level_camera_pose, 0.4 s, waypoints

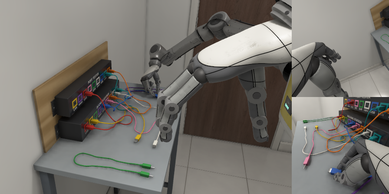R 68 566 1140, 33 82 -46, -81 0 -59, 2, tips 16 38 134, 17 64 135, 7 47 75, -11 44 66. L 97 189 287, 0 100 0, 100 0 -8, 104, tips 9 10 133, 25 -112 135, 6 -113 135, -11 -113 131. Base. Camera 585, 2 46 89, 100 -4 0
R517641535533582454419500441002t500500500i500500500m500500500r500500500 L524547322500600500600500492104t500500500i500500500m500500500r500500500 B500500500

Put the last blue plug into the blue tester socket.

R518638539533582454419500441000t501511496i502488496m500500495r500501495
